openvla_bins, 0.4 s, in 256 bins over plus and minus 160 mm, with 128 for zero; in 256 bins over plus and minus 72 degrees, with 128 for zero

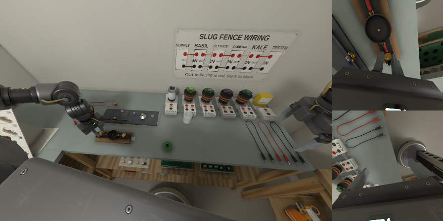R 436 77 392, 0 66 75, -18 74 -65, 110. L -381 128 641, 0 66 75, -58 61 -54, 20. Base. Camera 616, 0 -66 -75

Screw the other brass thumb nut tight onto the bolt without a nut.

128 128 128 128 128 128 255 128 127 127 128 121 120 82 128 128 128
